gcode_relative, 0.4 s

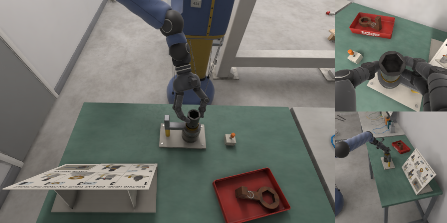R 944 -69 1035, 64 27 -72, 39 -92 1, 43, tips 0 -33 176, 15 33 178, -15 33 177. Base. Camera 1331 -135 1634, -56 -6 -83, -7 100 -2

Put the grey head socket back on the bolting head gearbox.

G91 G1 X0.2 Y0.6 Z-0.9 A0.0 B0.0 C0.0 S51.5
M100 (thumb) 0.0 -35.7 12.1
M100 (index) 0.0 28.2 8.2
M100 (middle) 0.0 28.1 8.2
